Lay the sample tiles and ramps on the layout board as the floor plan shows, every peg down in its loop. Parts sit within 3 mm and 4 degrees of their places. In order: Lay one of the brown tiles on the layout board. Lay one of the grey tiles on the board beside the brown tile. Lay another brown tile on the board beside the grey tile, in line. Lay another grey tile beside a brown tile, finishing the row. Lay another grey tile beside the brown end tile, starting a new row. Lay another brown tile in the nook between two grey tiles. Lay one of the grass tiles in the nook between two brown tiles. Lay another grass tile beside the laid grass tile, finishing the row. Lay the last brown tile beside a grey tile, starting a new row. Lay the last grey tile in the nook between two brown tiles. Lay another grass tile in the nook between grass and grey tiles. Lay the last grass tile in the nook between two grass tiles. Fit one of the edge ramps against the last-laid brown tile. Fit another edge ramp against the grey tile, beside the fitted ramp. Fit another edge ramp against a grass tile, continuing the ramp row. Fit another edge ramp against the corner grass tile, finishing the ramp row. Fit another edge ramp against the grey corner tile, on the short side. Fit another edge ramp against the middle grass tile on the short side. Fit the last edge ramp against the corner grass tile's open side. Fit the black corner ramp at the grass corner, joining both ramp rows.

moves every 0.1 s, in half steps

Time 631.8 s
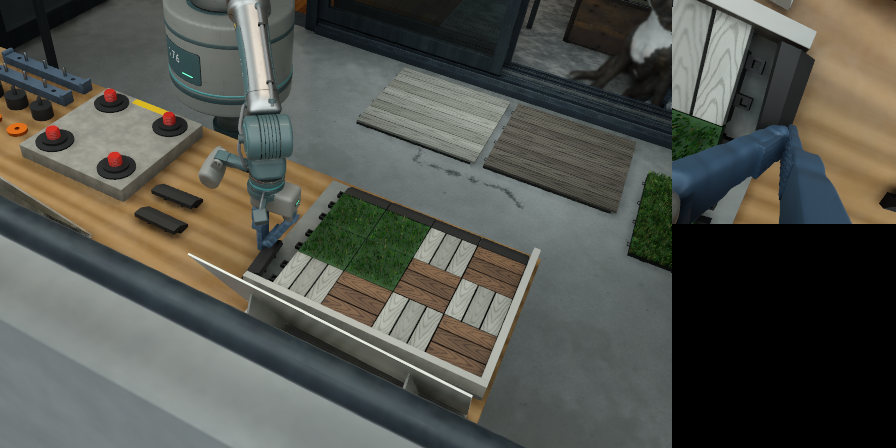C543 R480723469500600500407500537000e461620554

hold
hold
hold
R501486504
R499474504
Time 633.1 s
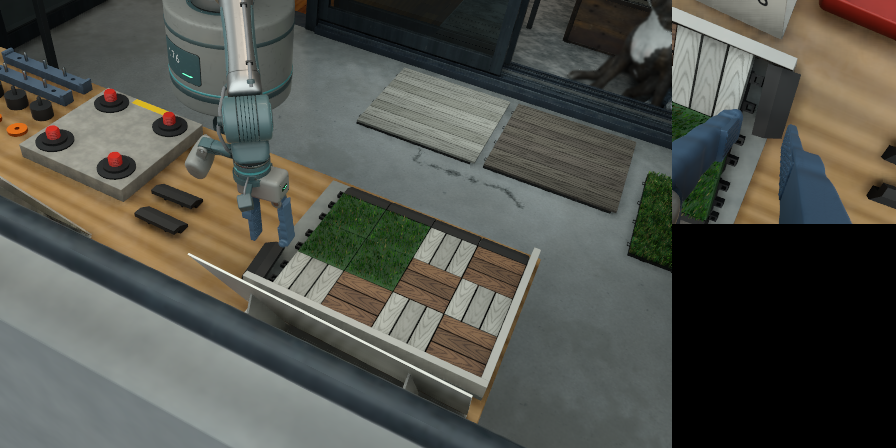C543 R478714466508600497408508539048e457613555

hold
hold
hold
R500508502
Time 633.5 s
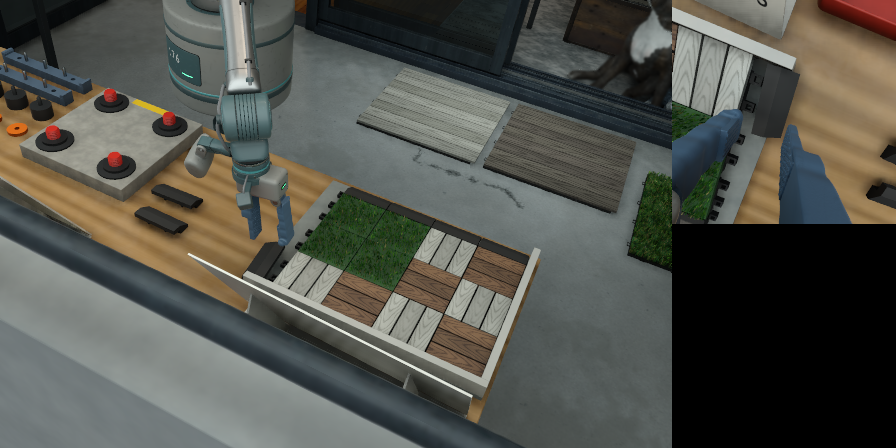C543 R477713466508600496408509539048e456612555

R500518502
R500532502
R500536502500500500500
R499534504
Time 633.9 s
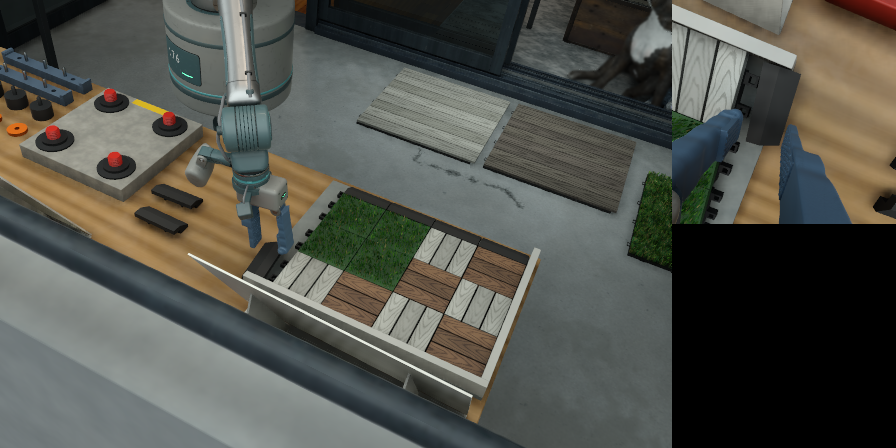C543 R477720466508600497408509539048e457617554

R499526504
R501516504
R501512504
R502504502
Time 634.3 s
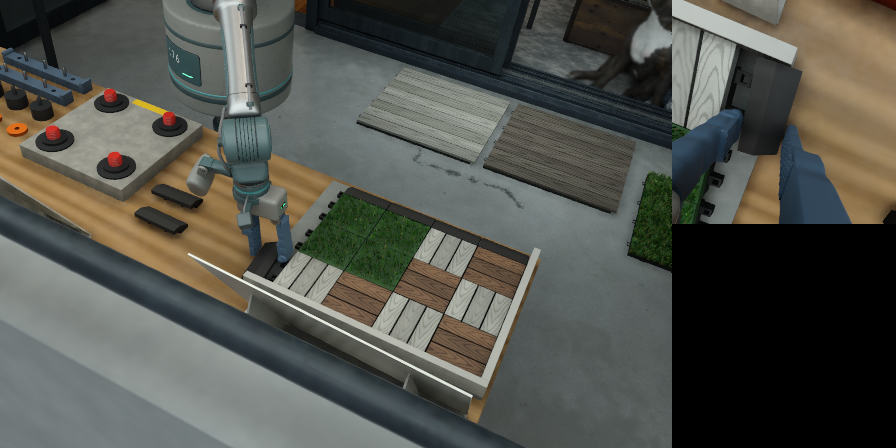C543 R477725466508600497408509539048e457620553

R500500502
hold
R499498504500500500460
R499498504500500500460
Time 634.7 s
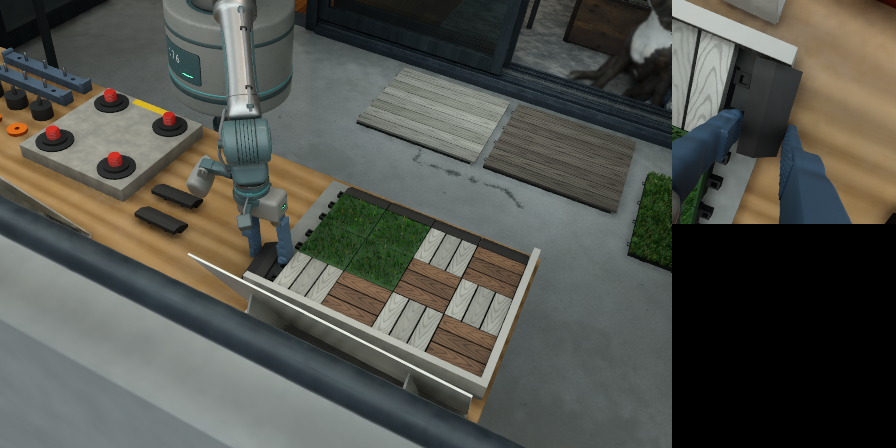C543 R477725466508600497408509539047e457620553

R499498504500500500460
R499498504500500500490
R499498504500500500490
R499498504500500500490
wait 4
R501490504498500498500
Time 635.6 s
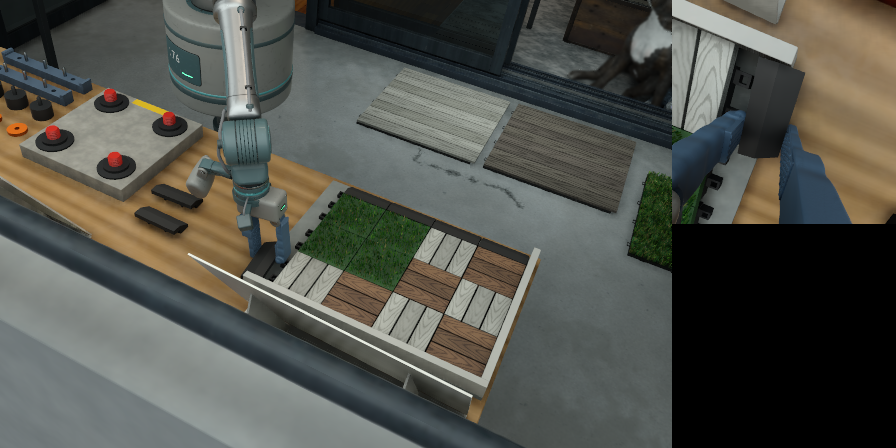C543 R477725466508600497408509539043e457620553

R501482506497502493500
R501478506496504489500
R500482508493506482500
R500486508492506478500
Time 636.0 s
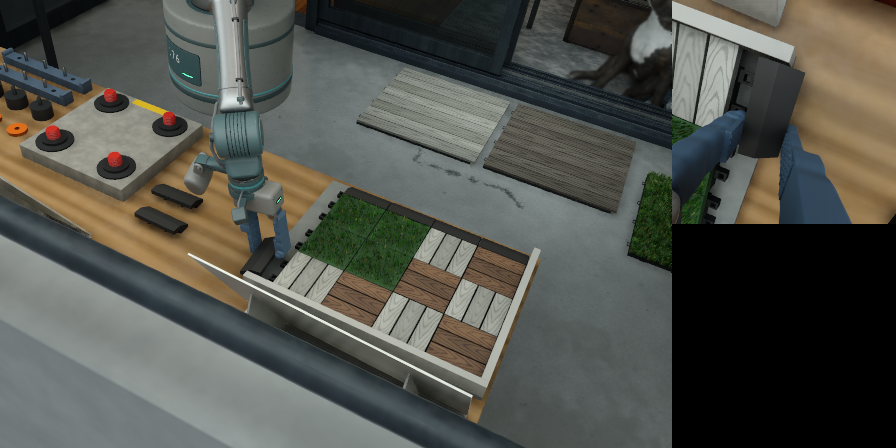C543 R478723467516599494410517541043e454614554

R498488508492506478500
R498488508492506480500
R498488508492506480500
R496486507493504484500
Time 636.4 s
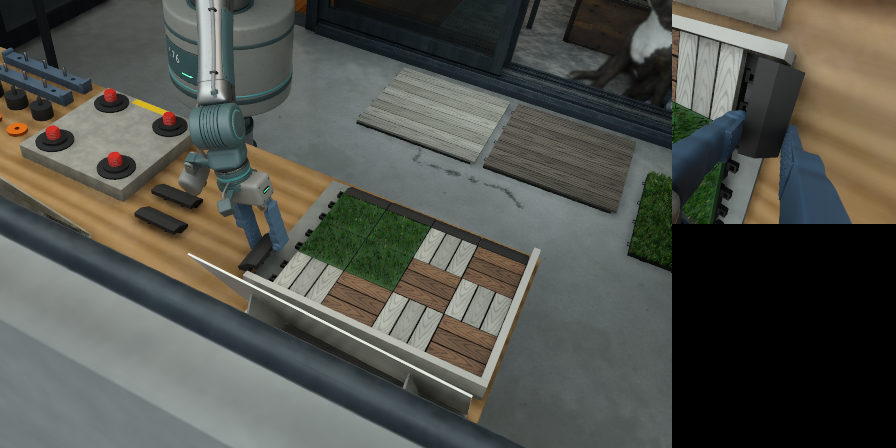C543 R477721468530594487416533543043e449608555

R496488507494504489500
hold
hold
hold
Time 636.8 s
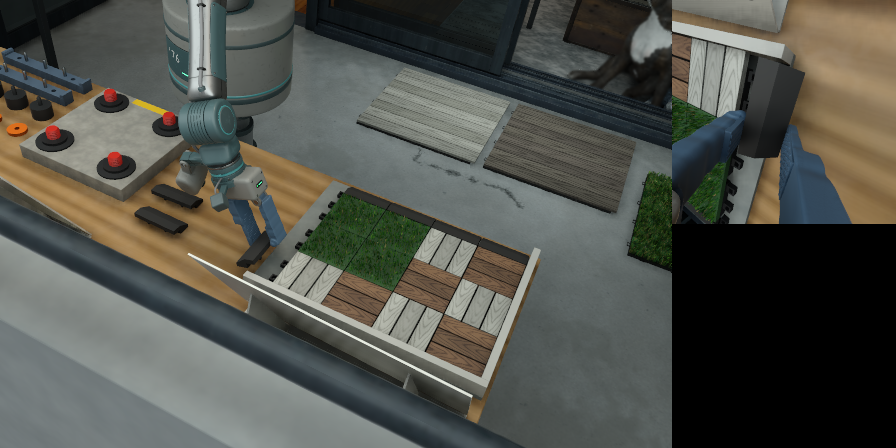C543 R477720468534592484418538544043e448605556

R509498498
R516500491
R526508485498498500500
R530516484
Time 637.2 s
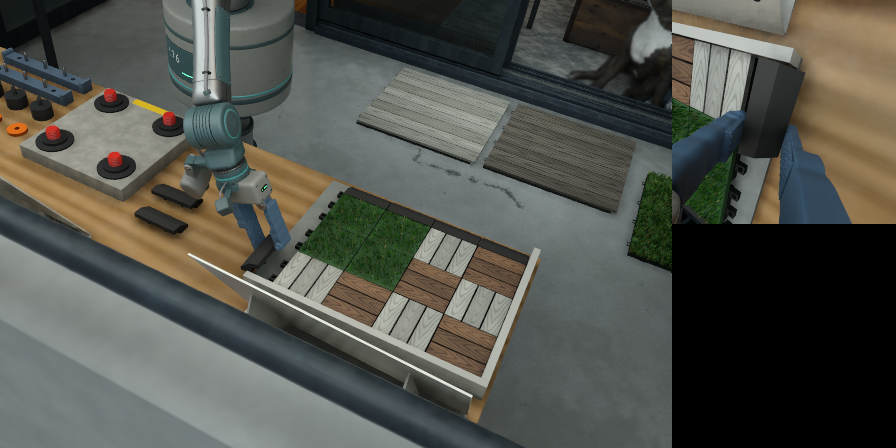C543 R480721466534592484418538543043e449608555

R523516486
R511512494
R502506498
R500504500500500498510
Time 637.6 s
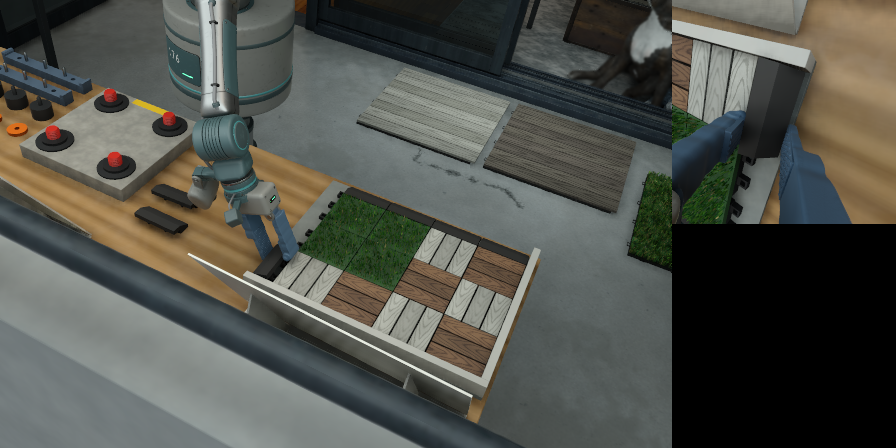C543 R483724464535592484418538543043e451613554

hold
hold
hold
hold
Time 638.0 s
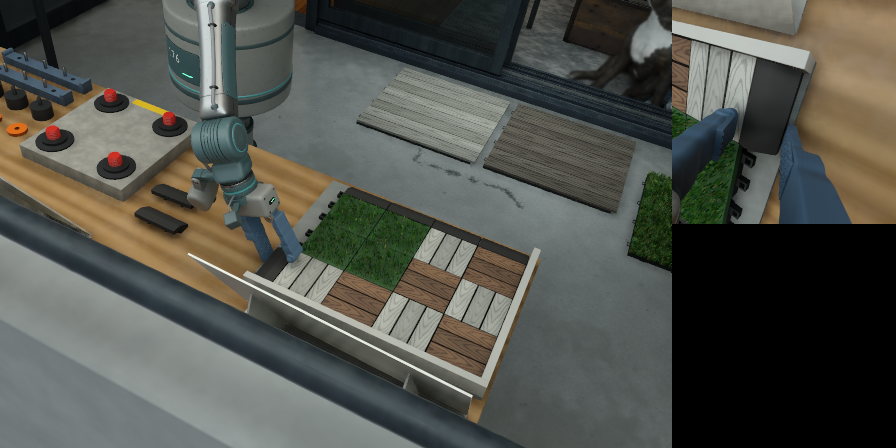C543 R483725463535592484418539543053e451614553

hold
R499484504
R494470507
R487458514498502500500
R477456524500506502500
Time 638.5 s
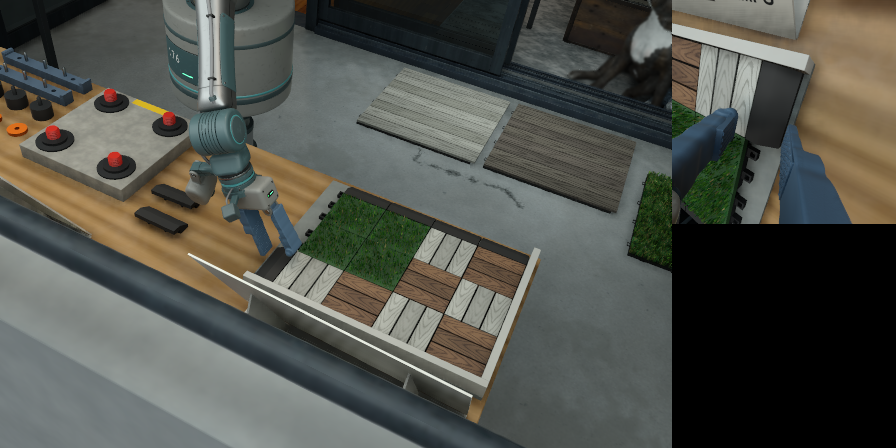C543 R482720465535592483419539543053e450609555

R458462538503524507500
R440476555508544512500
R429486567512562513500
R427492571513574515500
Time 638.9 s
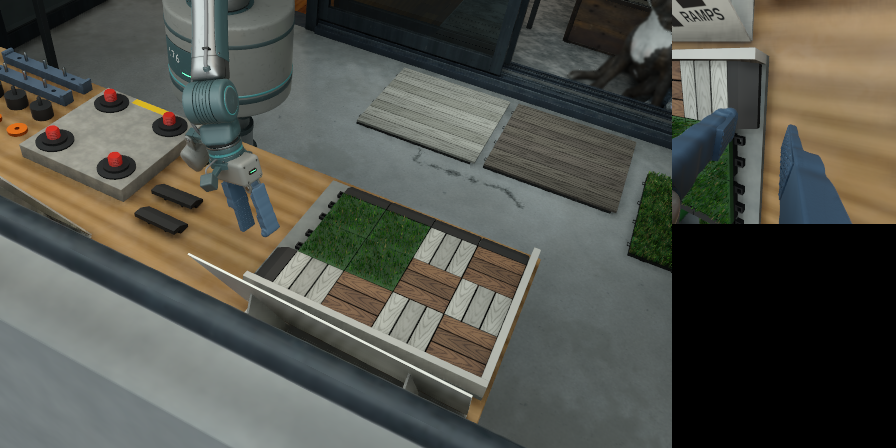C543 R471715475524595479432532566053e448594561

R424496572518580514500
R424500572520580512500
R422500572520580510500
R424498574521580508500
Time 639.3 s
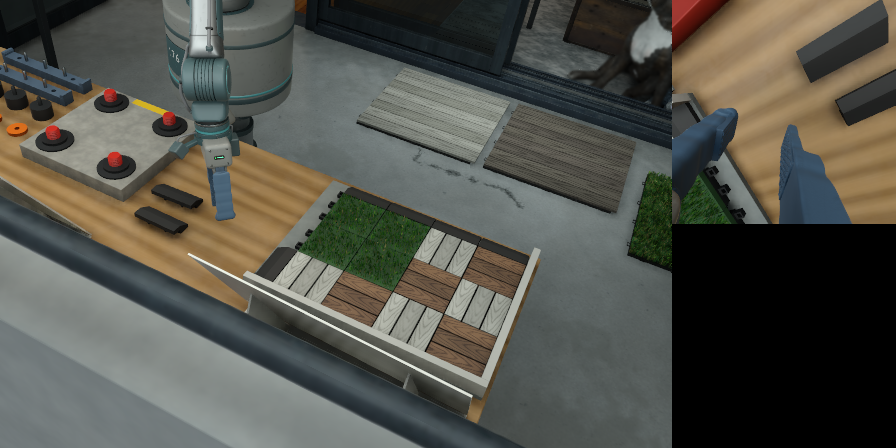C543 R455715489506598483479518596053e446584567

R426498575524580505500
R428498575522576500500
R433498568518564500500
R443500562515550499500
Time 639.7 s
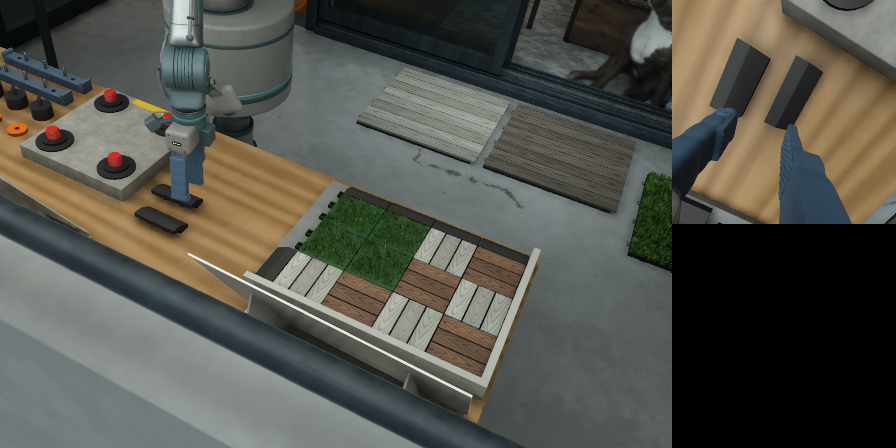C543 R440715504500600496532504595053e440580570

R460506545509528498500
R476510526504510499500
R489508512
R497502505500500502500
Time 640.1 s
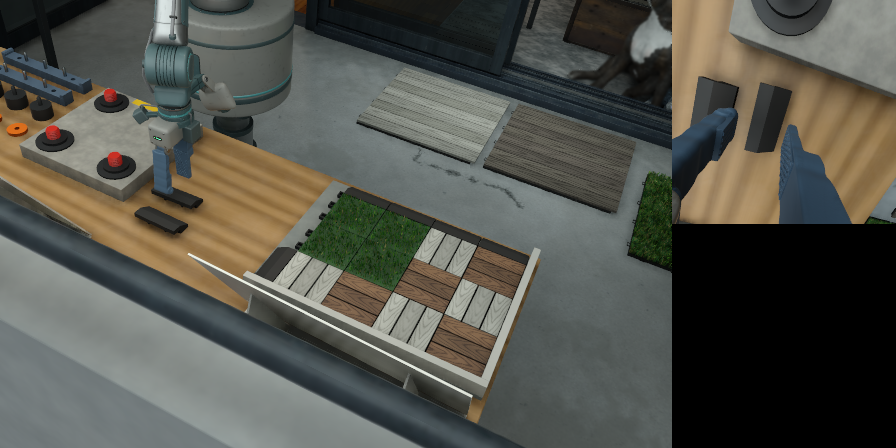C543 R434717510501600500543499590053e436580570

hold
hold
R500510502
R502526502
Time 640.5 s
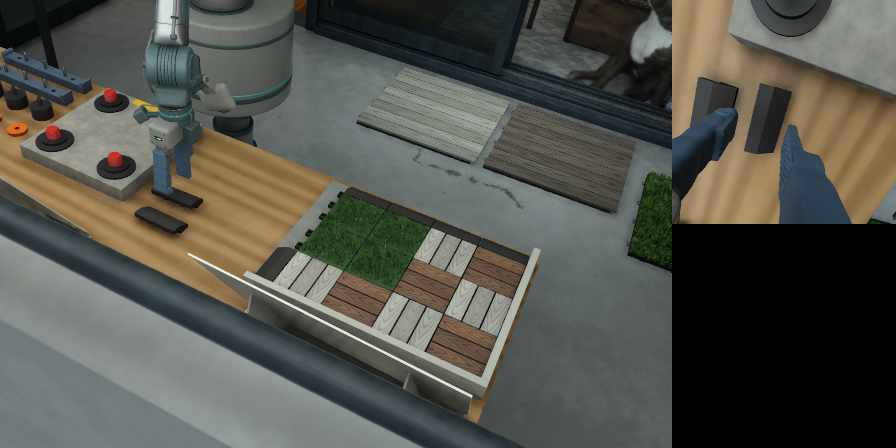C543 R434718510500600500544500590053e436580570

R502540502
R502542502500502500500
R500530500
R500516502
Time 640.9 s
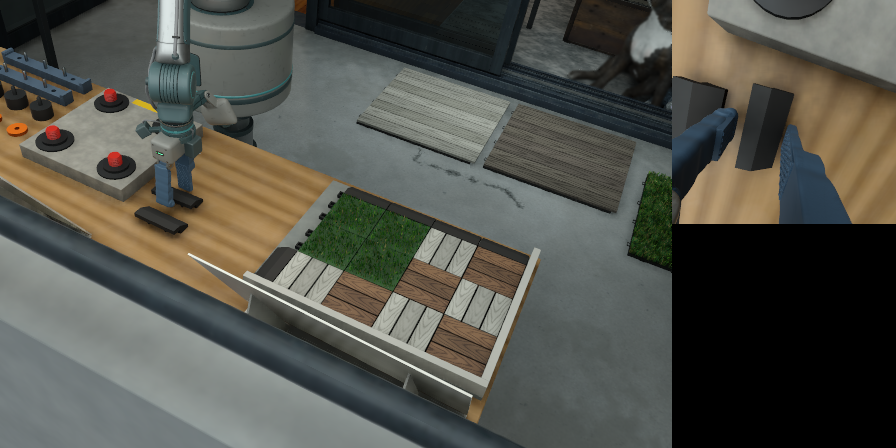C543 R434727510500600500544500590053e436586566

R500504502
hold
R500498502
R500498502500500500460
R500498502500500500460
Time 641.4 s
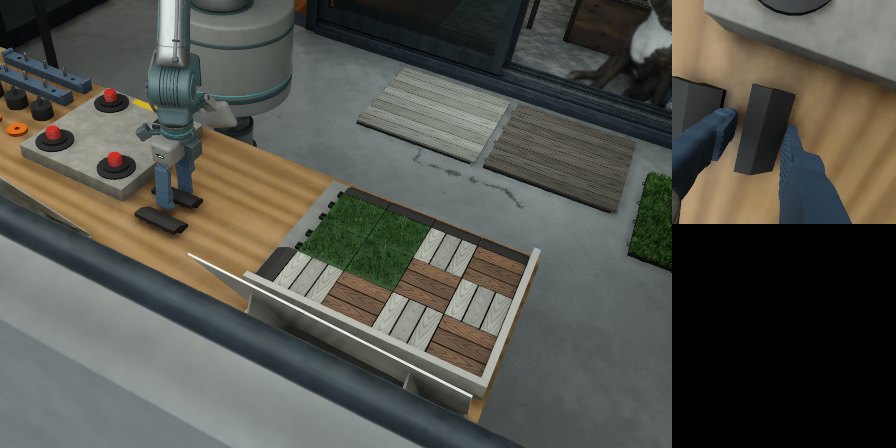C543 R434728510500600500544500590053e436587565

R500498502500500500460
hold
R499496504500500500490
R499496504500500500490
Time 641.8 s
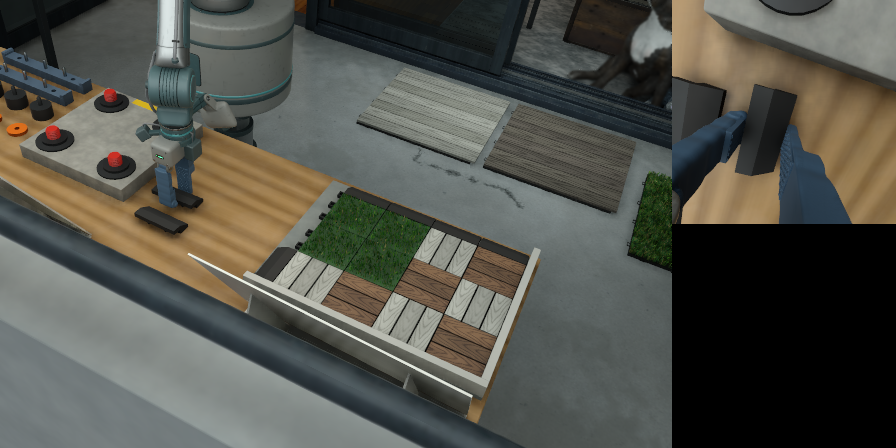C543 R434728510500600500544500590042e436587565

R500496502500500500490
hold
hold
hold
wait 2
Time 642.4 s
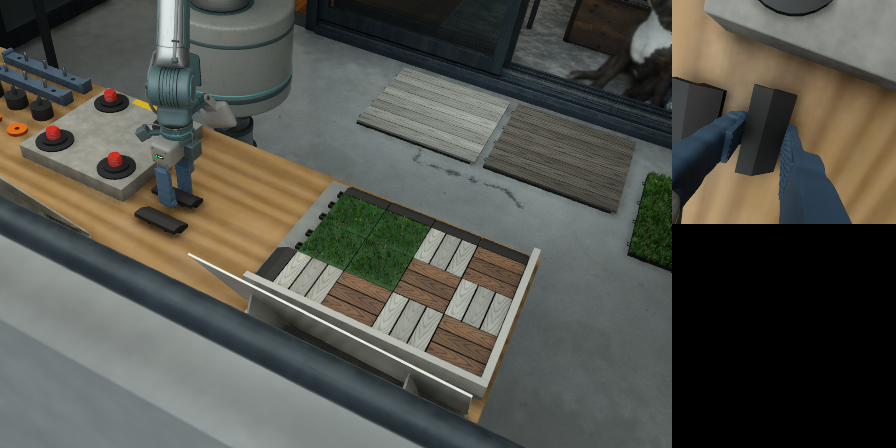C543 R434728510500600501544499590042e436587565

R502482502
R503470505
R509462508498506500500
R516466509498518502500
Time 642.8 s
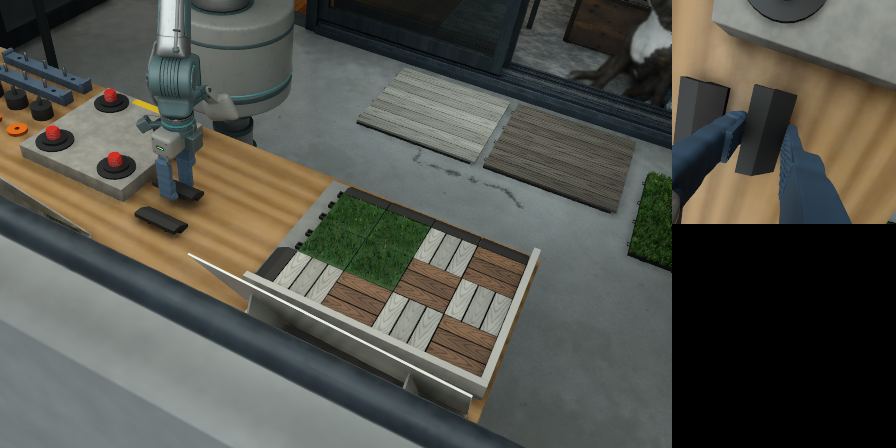C543 R435722511500600500547500588042e437583567

R519474508498538502500
R517482507497556504500
R511488506495570505500
R511488506494580507500
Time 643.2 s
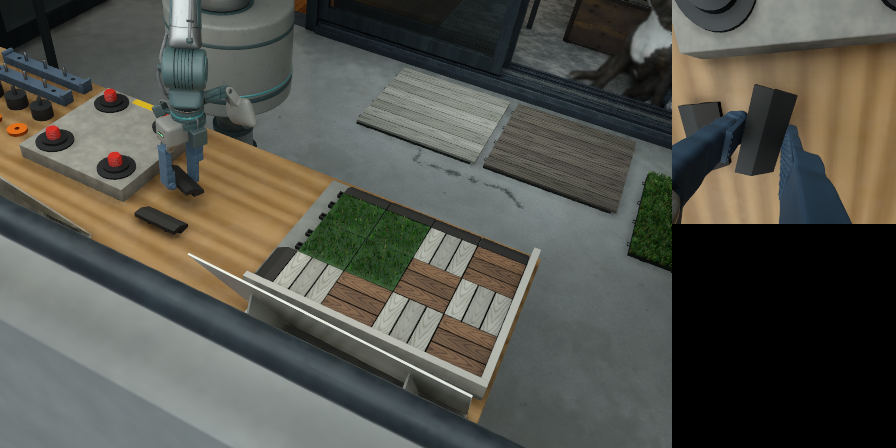C543 R438719511497600498580504560042e440580570

R511490508496584507500
R513490509496586507500
R511492508498586508500
R513490509498586510500
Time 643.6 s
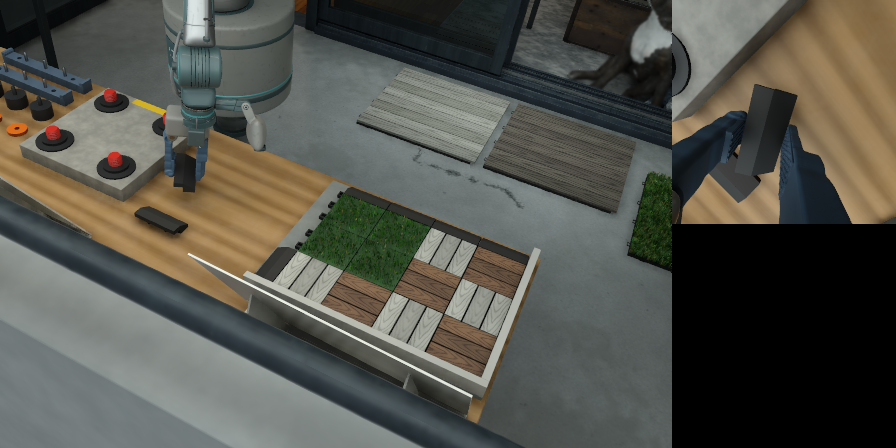C543 R441718513490600501600510501042e443579571

R512492511500586510500
R512492511502586509500
R512492511503586507500
R512492511505586507500
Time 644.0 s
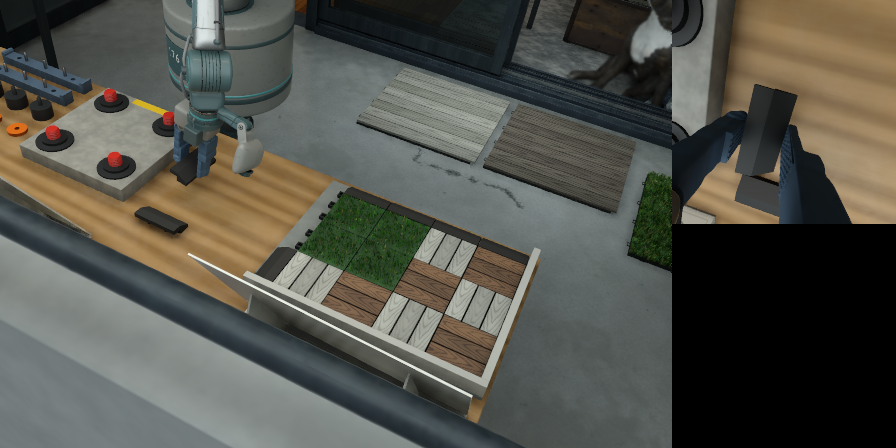C543 R444717514488599510580516442042e446581570

R514492511505586507500
R516492511507586506500
R516492511507586504500
R516494511507586504500
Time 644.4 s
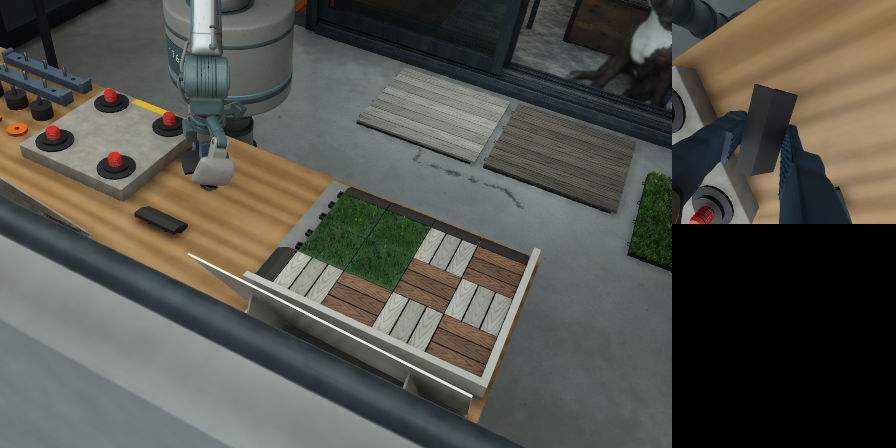C543 R447716516494598521530522407042e446584567

R516494509507586504500
R518492510508584502500
R518492510509584498500
R518494510507586497500
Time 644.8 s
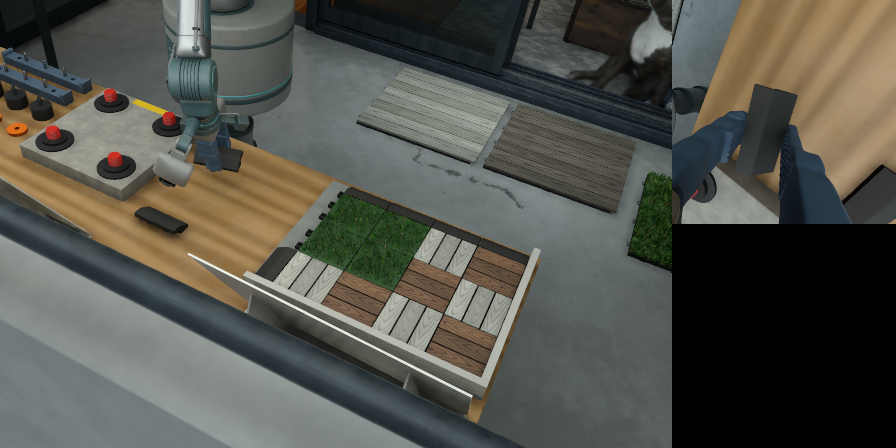C543 R451715518509596526470528409042e443585566

R519494508507586497500
R519492506507586495500
R518492504506586493500
R517494506506586493500
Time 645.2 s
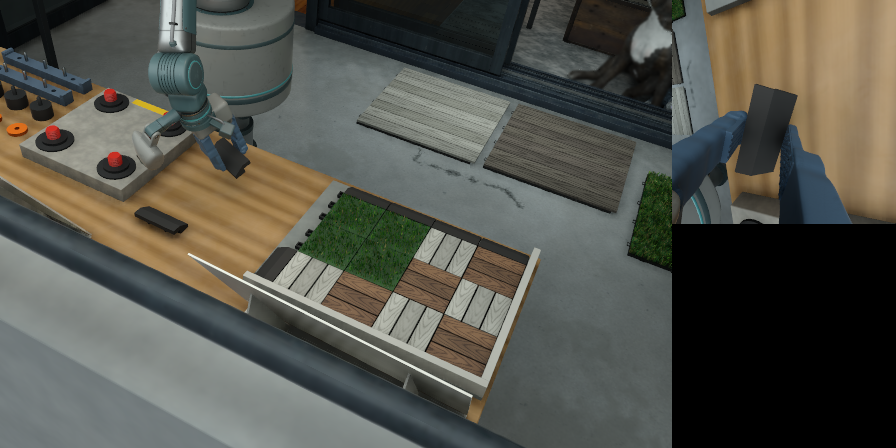C543 R455714518528594519423533446042e438583568

R517492506503584495500
R518492504501584494500
R518492504502586492500
R514492501500584492500
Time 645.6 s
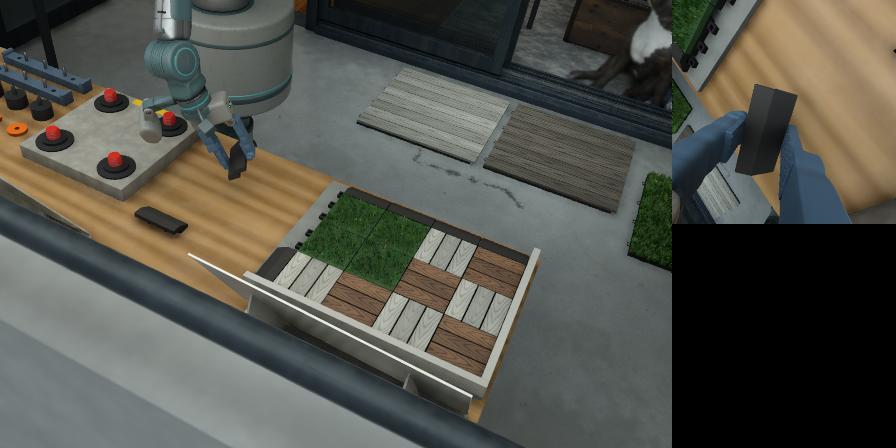C543 R458713518539592499408539502042e436577572

R514492503499576494500
R515492505499566494500
R515492505499546496500
R513494507498528498500
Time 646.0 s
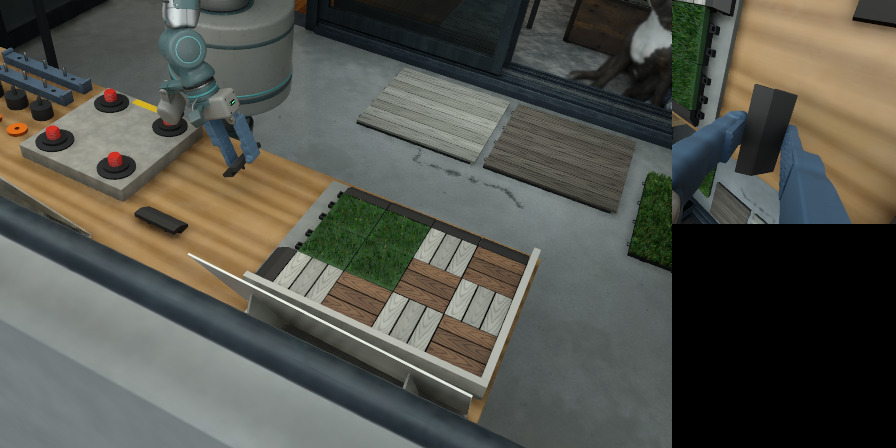C543 R461713519538591483418542538042e437572577

R509496506498512500500
hold
R500496502500502500500
hold
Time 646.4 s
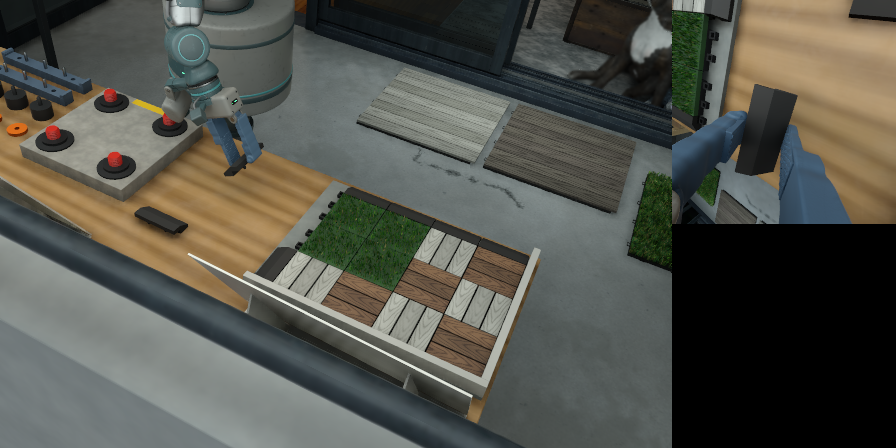C543 R462712519537591480420543543042e438571577

hold
B500501500
B501508500
B504522500
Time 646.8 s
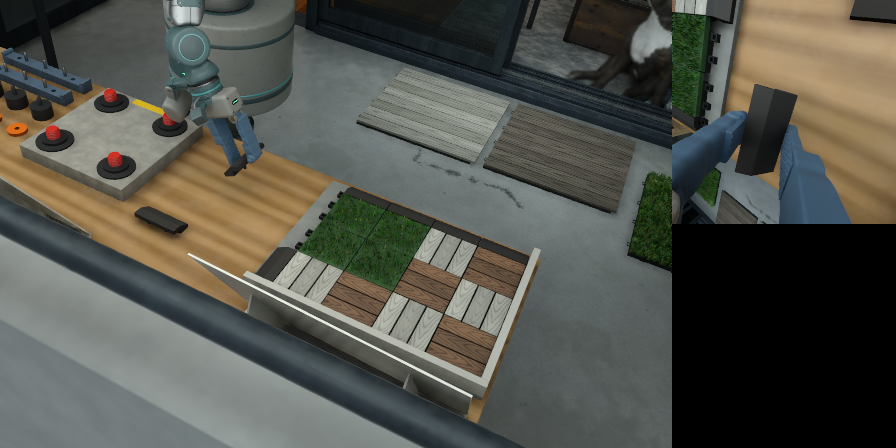C543 R463712518538590479420543543042e439571577

B507537500
B508549500
B509556500
B510557499
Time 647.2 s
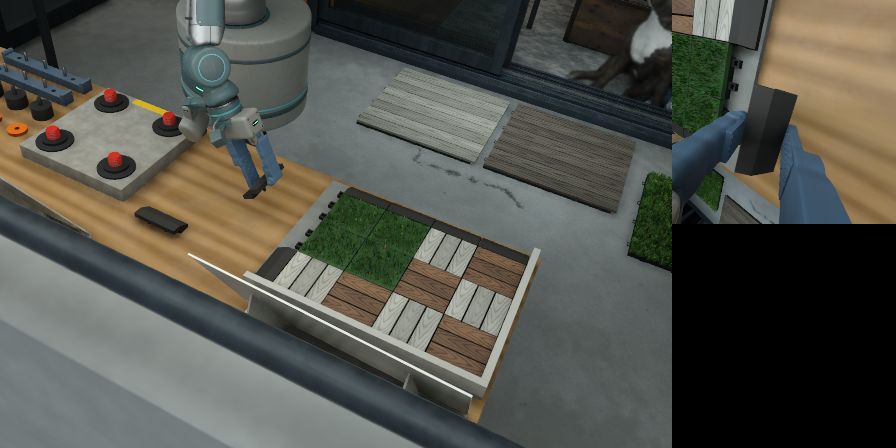C543 R476712500537591480420542543042e450571561

B510554499
R497496505 B508546500
B505533500
B503517500
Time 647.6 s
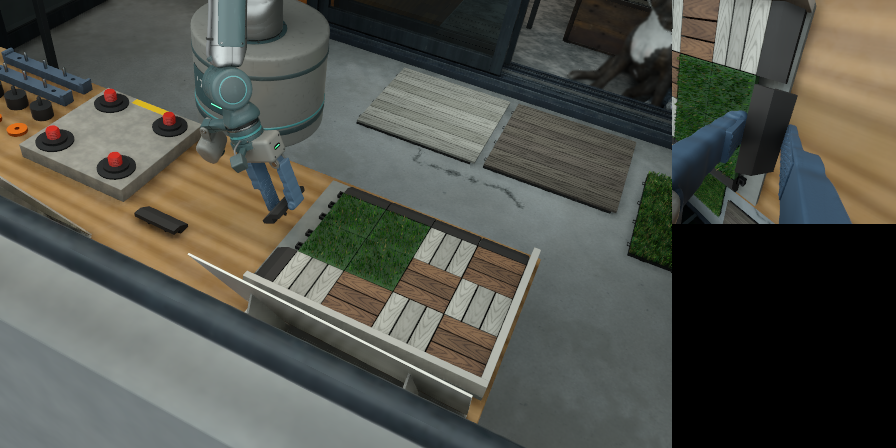C543 R485713486537591480420542543042e461571545

hold
hold
hold
hold
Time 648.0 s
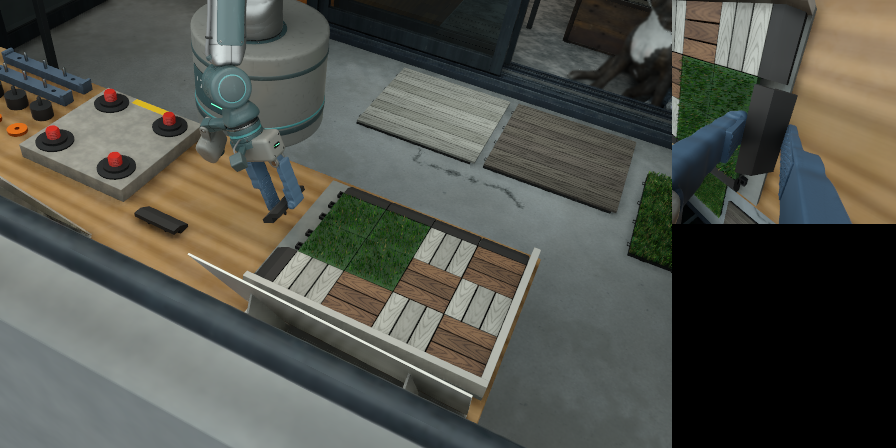C543 R485712485537590480420543543042e461571544

hold
hold
hold
R501510506
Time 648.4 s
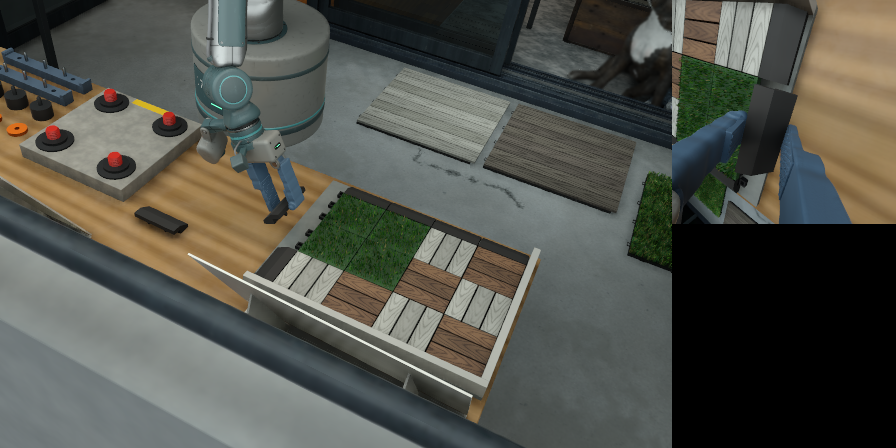C543 R485712485537590480420543543042e461571544

R502524509
R504530509
R503526507
R501516504
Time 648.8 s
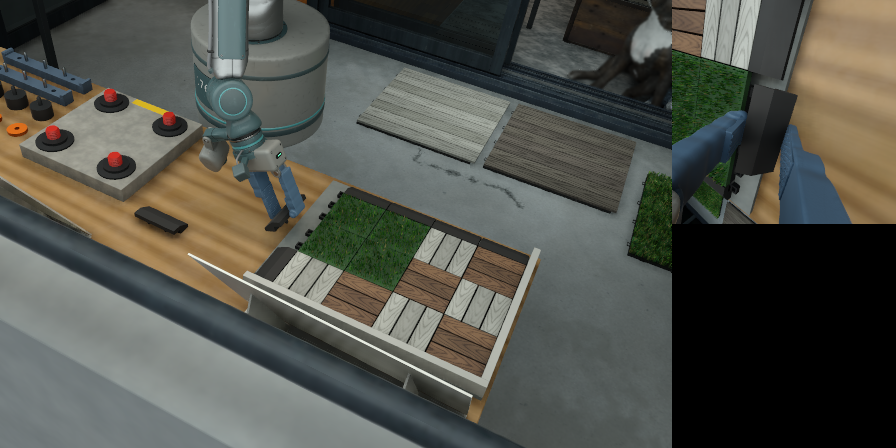C543 R486719486537591480420542543042e462575540

hold
hold
hold
R507500497
R514506491
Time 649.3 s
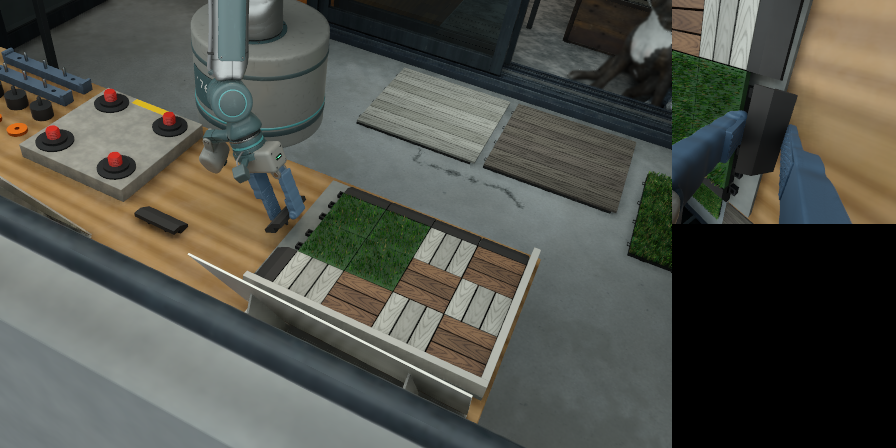C543 R486719486537590480420543543042e462576540

R524514482
R529518479498498500500
R521516486
R511510494
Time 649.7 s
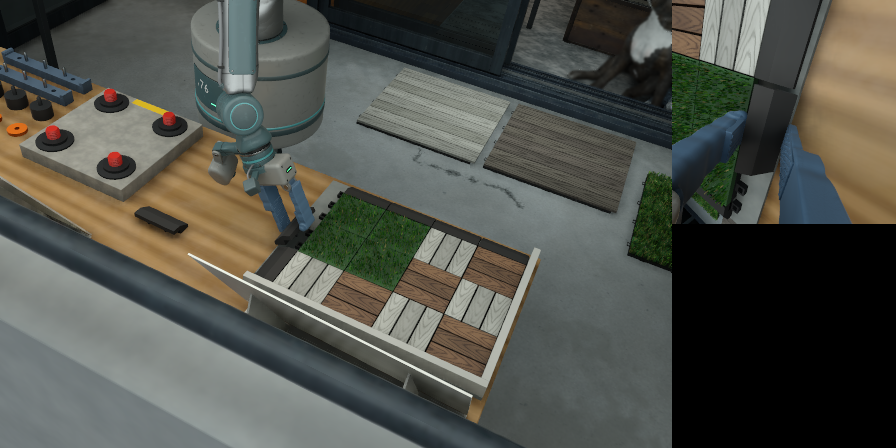C543 R491723482537591480420543542042e465580536

R504506499
R502504500500500500511
R500502500
hold
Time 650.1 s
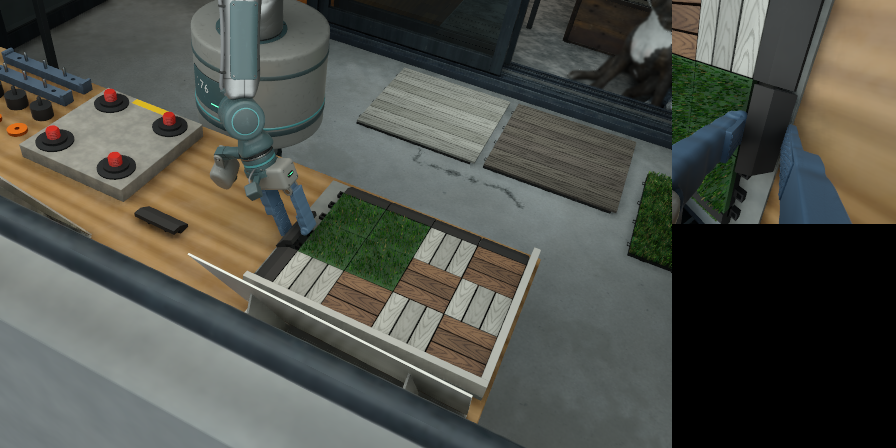C543 R492725481538590480420543542046e466581535

hold
hold
hold
R497484504
R495468505
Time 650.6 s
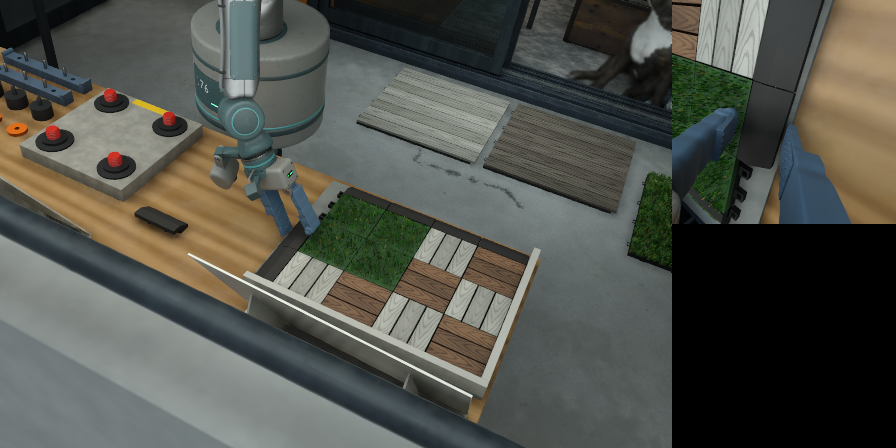C543 R491724481538590480420543542053e465581536

R495454505
R495452505500498500500
R480464506500488500500
R465478509500476502500
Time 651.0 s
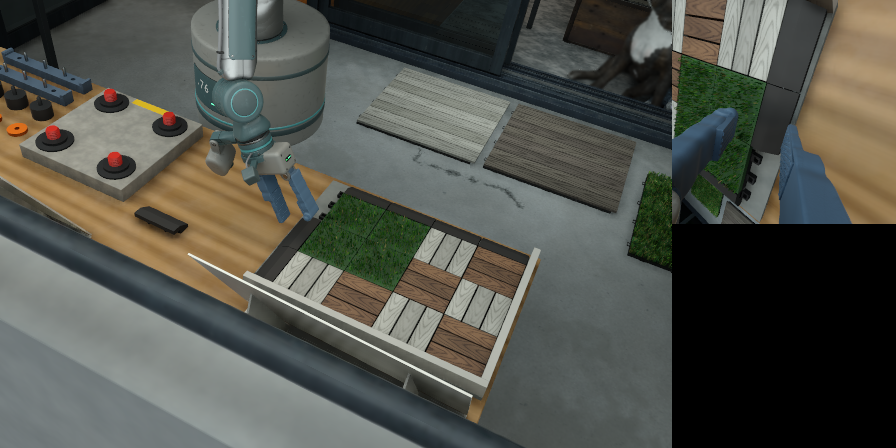C543 R489715482538590481419543539053e464575540

R457488512501456504500
R461492512503438507500
R465496513503424507500
R466498516501416506500
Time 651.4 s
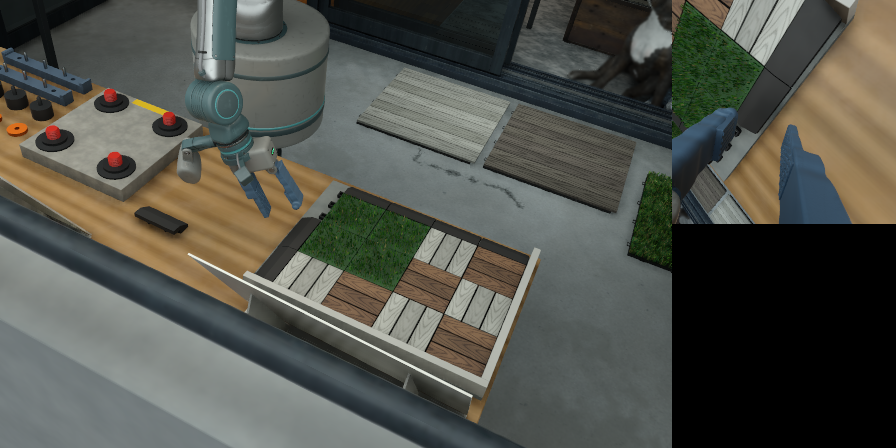C543 R481714484539592498408539503053e459577539

R466498516498414508500
R465498513496416507500
R467498512496416507500
R465498511496414507500
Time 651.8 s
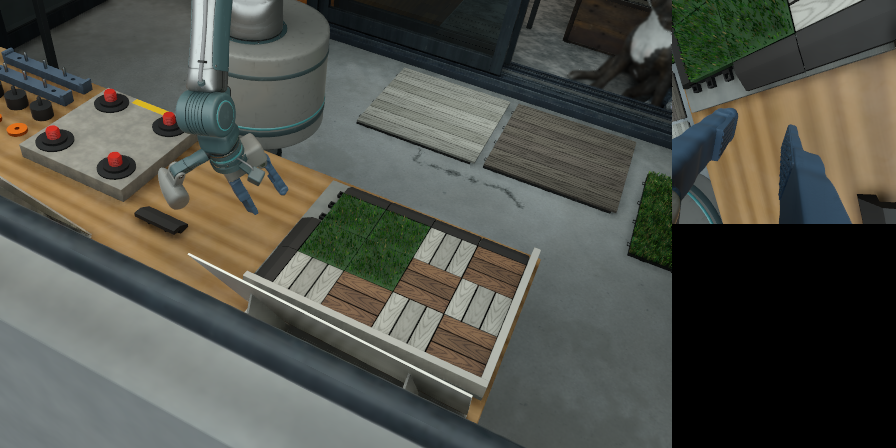C543 R474714486528594518422533447053e458581535

R465498511494414507500
R464498509493416505500
R464496507493416505500
R464496507493416503500
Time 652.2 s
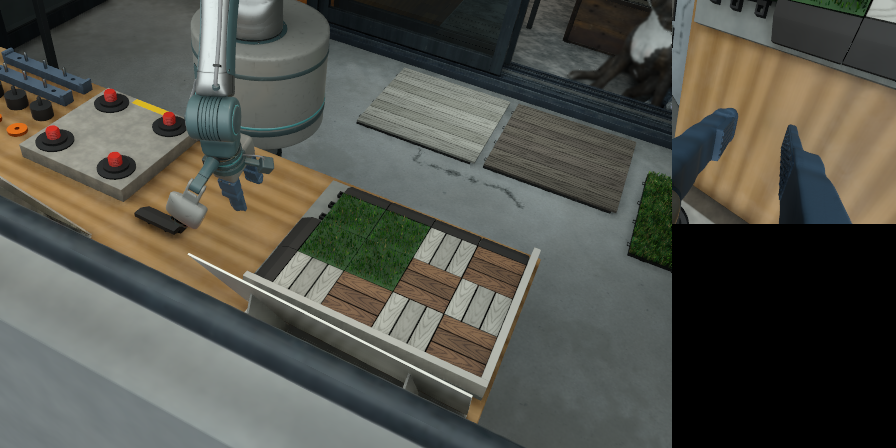C543 R466714488510596526468528409053e461582535

R466496507491416502500
R464498507492416500500
R466498505492416498500
R466498505492414498500
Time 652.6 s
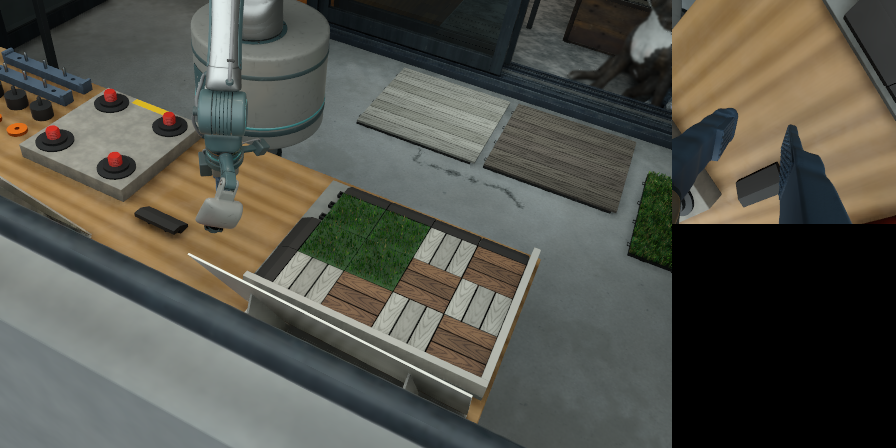C543 R458714488494598521527522406053e462580536

R467496503491414496500
R466496505493416494500
R466498505495416495500
R469498504495416495500
